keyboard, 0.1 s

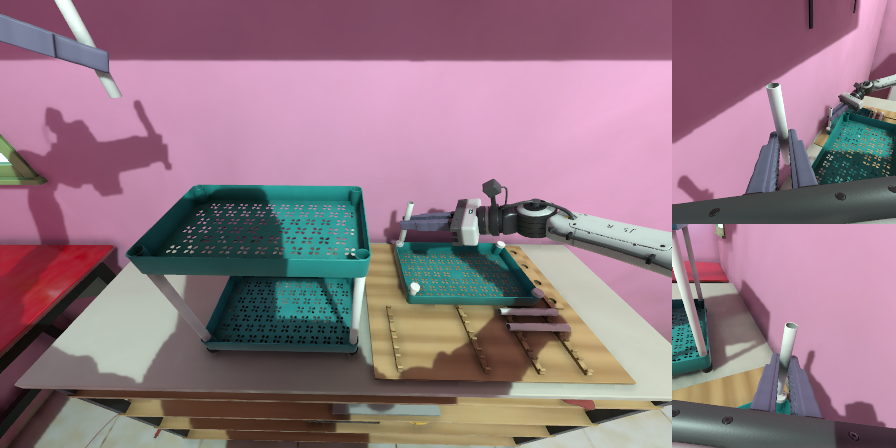R 190 381 466, -78 42 46, 51 0 86, 13. L -317 20 367, 71 42 57, 63 0 -78, 13. Base. Head 0 40. Camera 516, 0 64 77, 100 0 0

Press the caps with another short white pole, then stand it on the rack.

R> r4 s22 q2 x13 L> x13
